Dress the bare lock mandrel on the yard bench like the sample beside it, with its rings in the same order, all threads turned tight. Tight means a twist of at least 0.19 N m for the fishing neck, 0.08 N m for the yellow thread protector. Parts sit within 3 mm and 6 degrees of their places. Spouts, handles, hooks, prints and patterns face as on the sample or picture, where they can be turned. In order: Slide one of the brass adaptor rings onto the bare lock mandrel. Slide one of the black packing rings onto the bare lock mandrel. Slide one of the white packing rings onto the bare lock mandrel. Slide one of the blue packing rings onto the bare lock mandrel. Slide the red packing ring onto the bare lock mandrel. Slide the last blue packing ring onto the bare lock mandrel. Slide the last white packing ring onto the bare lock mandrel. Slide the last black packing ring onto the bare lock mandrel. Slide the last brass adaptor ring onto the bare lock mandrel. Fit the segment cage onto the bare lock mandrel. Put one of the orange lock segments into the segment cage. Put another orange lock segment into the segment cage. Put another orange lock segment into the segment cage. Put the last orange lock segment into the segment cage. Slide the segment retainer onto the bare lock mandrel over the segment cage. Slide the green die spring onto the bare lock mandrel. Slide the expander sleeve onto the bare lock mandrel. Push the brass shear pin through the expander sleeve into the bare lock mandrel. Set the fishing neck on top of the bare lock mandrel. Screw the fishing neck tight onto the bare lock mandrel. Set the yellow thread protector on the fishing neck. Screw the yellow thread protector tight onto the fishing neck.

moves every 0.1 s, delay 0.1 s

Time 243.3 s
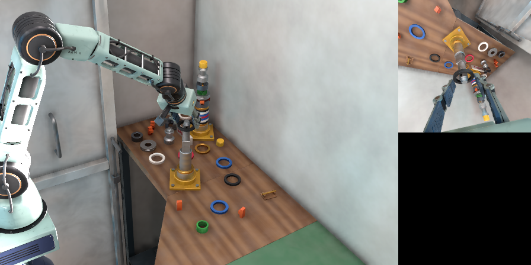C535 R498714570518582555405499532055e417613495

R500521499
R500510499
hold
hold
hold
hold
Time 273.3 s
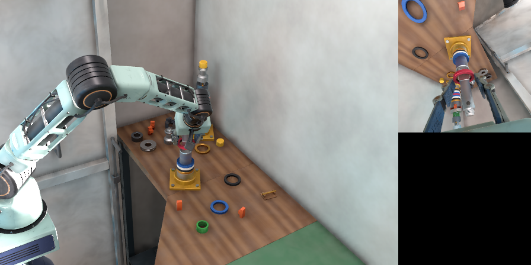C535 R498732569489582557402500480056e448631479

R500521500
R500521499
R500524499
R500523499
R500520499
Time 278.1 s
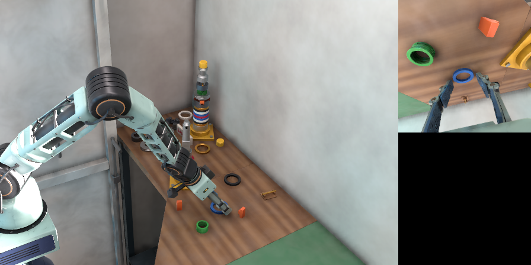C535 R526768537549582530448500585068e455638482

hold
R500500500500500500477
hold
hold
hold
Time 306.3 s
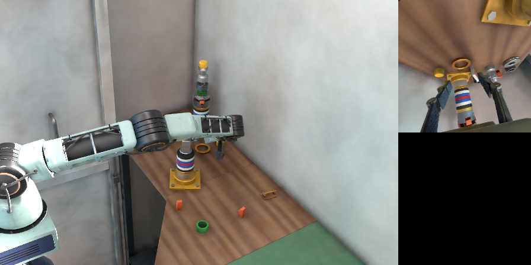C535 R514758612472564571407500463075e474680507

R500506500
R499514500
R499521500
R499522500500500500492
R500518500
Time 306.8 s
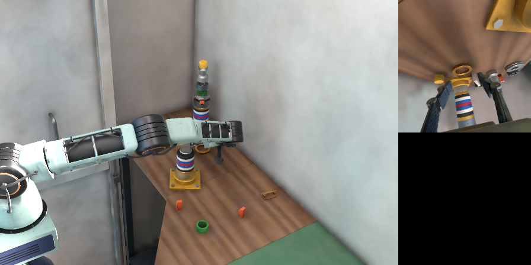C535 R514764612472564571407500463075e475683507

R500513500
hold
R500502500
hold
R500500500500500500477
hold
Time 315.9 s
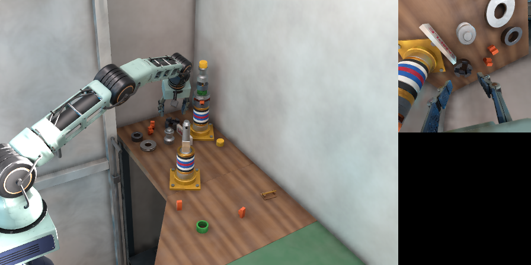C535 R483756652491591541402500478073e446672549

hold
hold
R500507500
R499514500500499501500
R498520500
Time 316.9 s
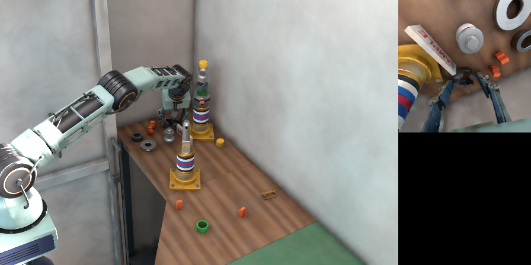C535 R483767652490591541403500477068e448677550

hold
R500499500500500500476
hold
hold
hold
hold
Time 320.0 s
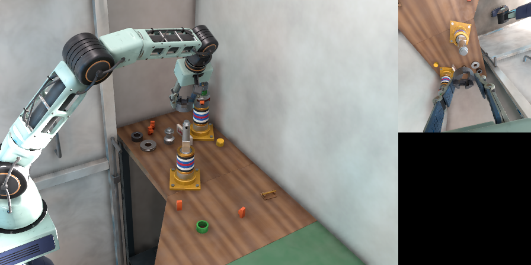C535 R496702583483590540409501458057e442628500

R508492467499498501500
R505494478
R503497490499499500500
hold
R500499500
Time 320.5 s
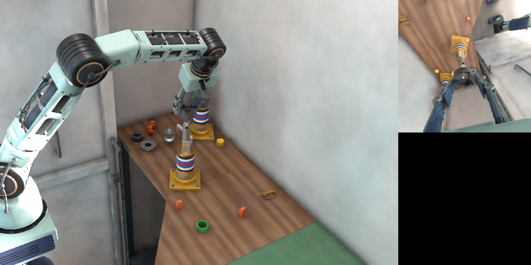C535 R498699570481591538411500455057e440625494

hold
hold
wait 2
R499507500
R498515500
R499518500499501500500
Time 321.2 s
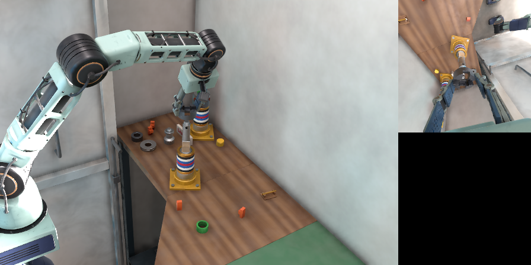C535 R498701570481591538411500455057e440625494

R500517500
R499519500
R499521500
R500523499
R500525499
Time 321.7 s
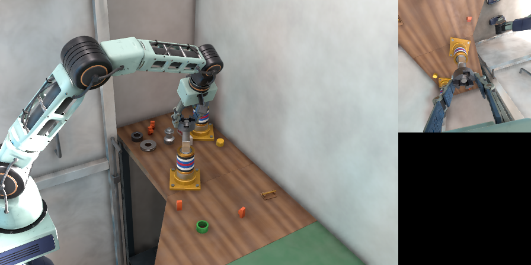C535 R498713571481591537410500456057e442627494

R500522500
R500516500
R499508500
hold
hold
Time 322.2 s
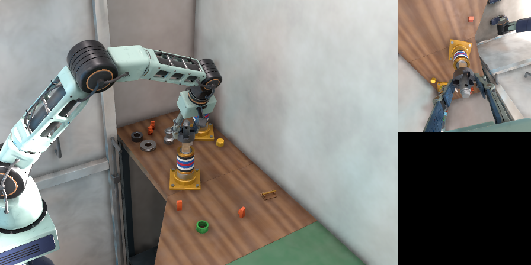C535 R498722571481591537410500456057e445629494

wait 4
R501500499
R501501499
R501503500
R500504500
R500503500
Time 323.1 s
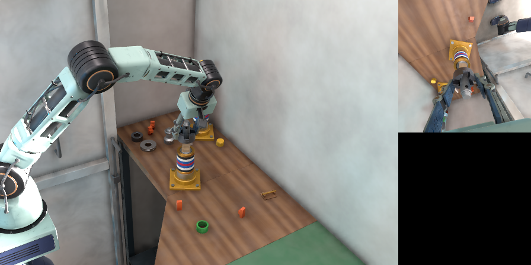C535 R498723570481591537410500456057e445629494

R500503499501500500500
hold
R500501500
hold
hold
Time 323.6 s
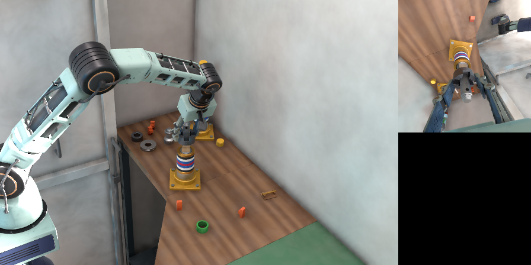C535 R498725570481591538410500456057e446630494

hold
R500506499
R500513499
R500518500
R500517500
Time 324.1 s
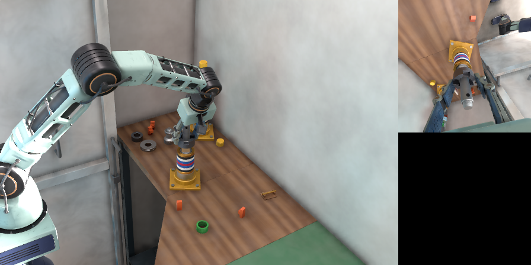C535 R498729570481591538410500456057e447631494

R500514500
R499510499
R499505500
R500501500
hold
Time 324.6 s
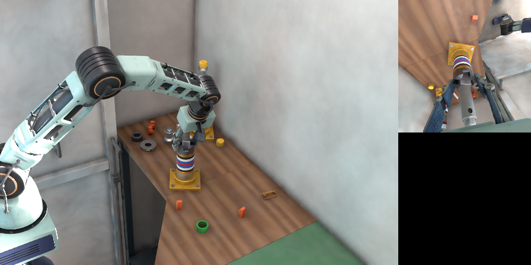C535 R498734570481591538410500456057e449633494

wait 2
R500501500500500500510
R500500500500500500511
hold
R500499500
R501498499
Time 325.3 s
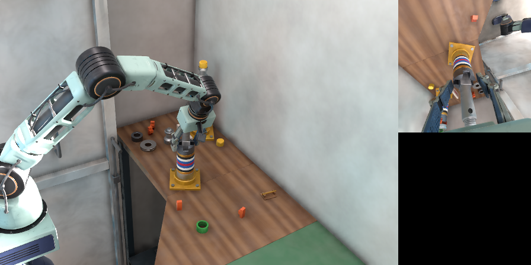C535 R498734570481591538410500456068e449633494

R503497496500500500504
R508495486
R511492479499499500497
R507488484498498499500
R499485497496498498487
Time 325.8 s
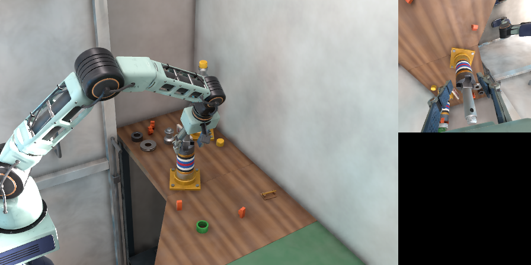C535 R501731564481591537411500455069e449632492

R486486519495497497500
R476490537494496496485
R471493545493495496500
R471495546494496496488
R473499546495497496500
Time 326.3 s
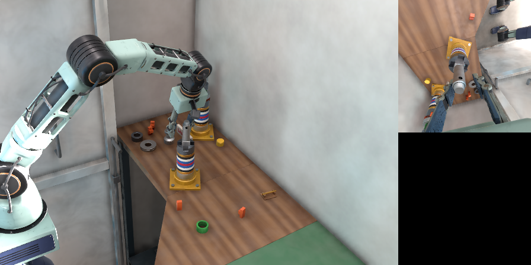C535 R493726577484595527414500449049e444629501

R473504546495497497493
R474510546496497497500
R475515546497497498497
R477520544498498498500
R479525542499499498500
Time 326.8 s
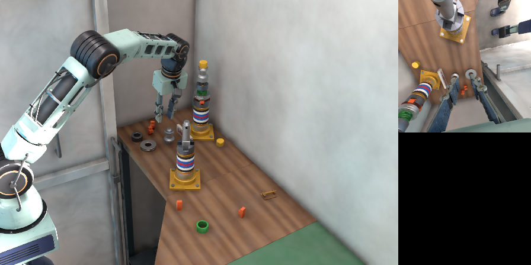C535 R479729603488598517417499444033e442635521

R480529541
R482532540500500499500
R483533538
R484529535500499499497
R488522526
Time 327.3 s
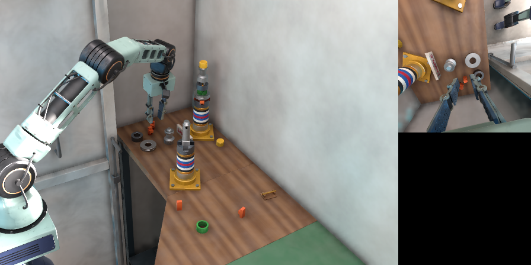C535 R468747628489598514418499443033e441649540

R492515517
R496507508
R499502503
hold
hold
hold
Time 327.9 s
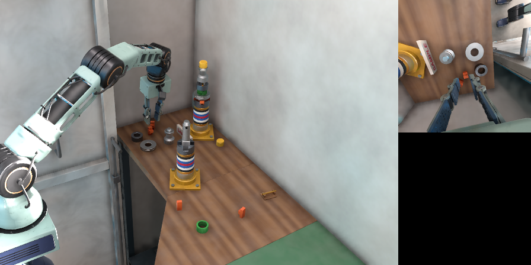C535 R465752634490598514418500443030e440657547

hold
hold
R499507500
R498514499
R498520499
R499521500500500500496
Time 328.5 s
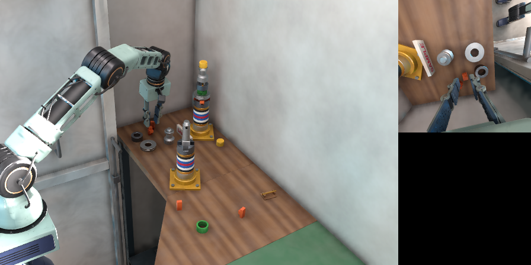C535 R465756634490598514418500443030e440658547

R499518500
R499512500
R500506500
R500503500
hold
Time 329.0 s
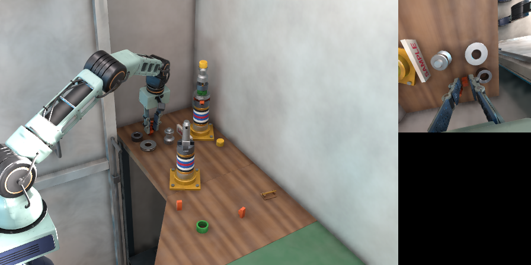C535 R464764634490598514418500443026e441661549

R500500499500500500481
hold
hold
hold
hold
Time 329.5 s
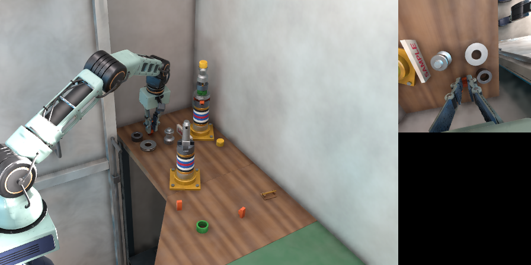C535 R464764634490598514418500443015e441661549

hold
hold
hold
R501490498
R503479494
R507470484
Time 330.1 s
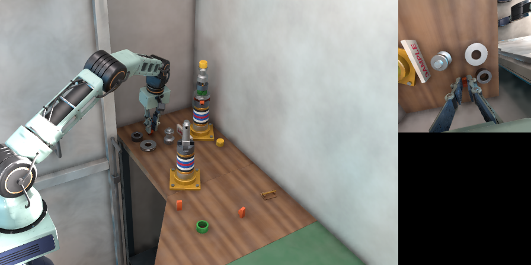C535 R465762634490598514418500443014e441660548

R512465474500501501500
R516465466500502501500
R518467462
R518470460499501500500
R518471458499502500500
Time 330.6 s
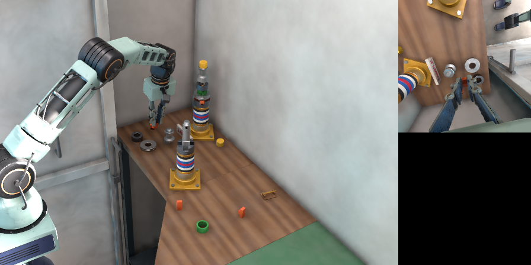C535 R471745619490598515417500444014e442644534

R515473455499503501500
R510474454499505501500
R505477452499507500500
R500479451499509500500
R496482450499511500500
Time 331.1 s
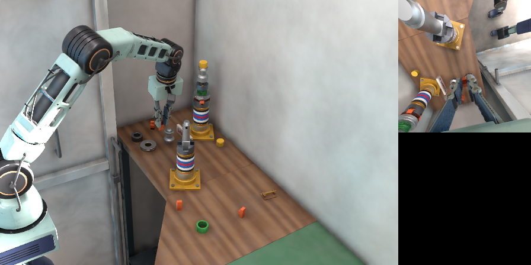C535 R477730594492598516413500451014e437628515

R496484450499514501500
R507485452499516501500
R521484457499517501500
R535485467499516501500
R544487475499514500500
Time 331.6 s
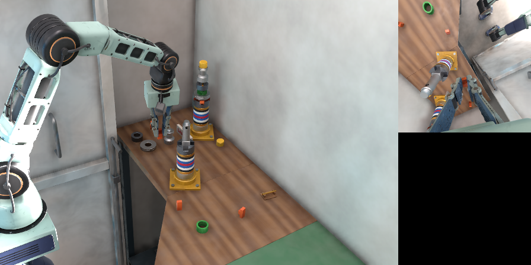C535 R479721567496598517403500477014e423617500

R543495485500512500500
R537502493500511499500
R522509502500507499500
R507512508
R500509507
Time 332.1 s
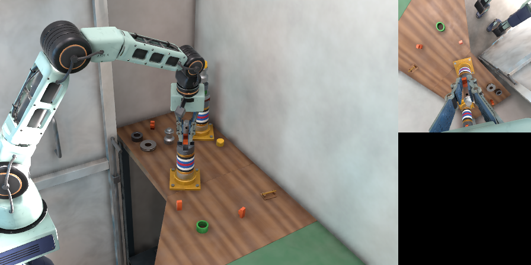C535 R498719559499598518400499498014e431620500

hold
hold
hold
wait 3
R500500501
R500502502
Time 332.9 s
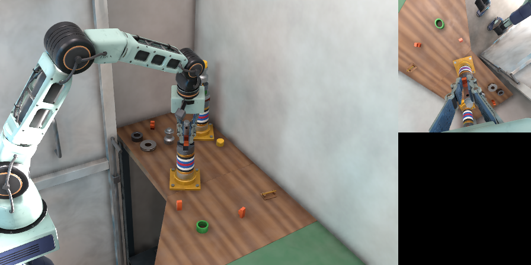C535 R498721561500598518400500498014e432621501

R500504503
R499504504
R499504503
R499505501
R500505500
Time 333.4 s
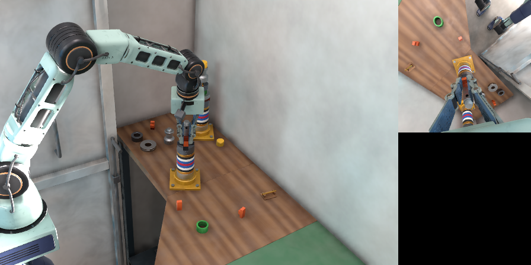C535 R498723563499598518400500498014e433622501

R501505500
R500505500
R500505500
R500505500
R500506500
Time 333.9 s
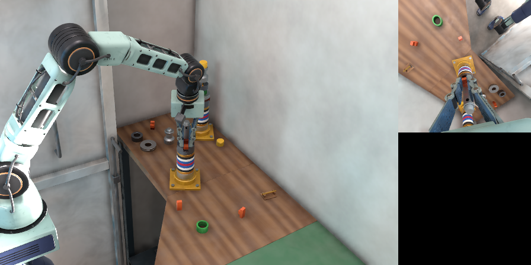C535 R498726563500598518400500498014e434622502

R500505500
R500505500
R500504500
hold
hold
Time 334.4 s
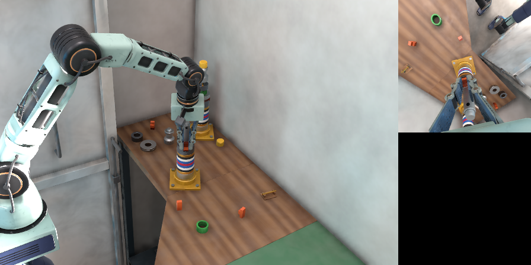C535 R498729563499598518400500498014e435623502

R500501500499500500510
hold
hold
hold
R500495498
R500487494
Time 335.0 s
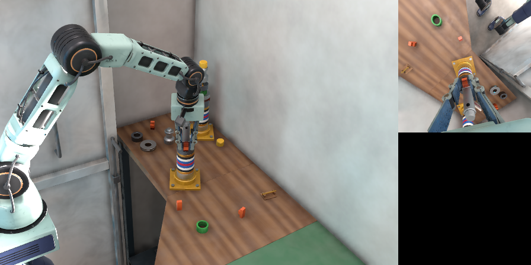C535 R498729563499599517400500498024e435623502

R499478491501500500505
R495471489
R484477497501501500500
R469493512502502500500
R459506525503502500500
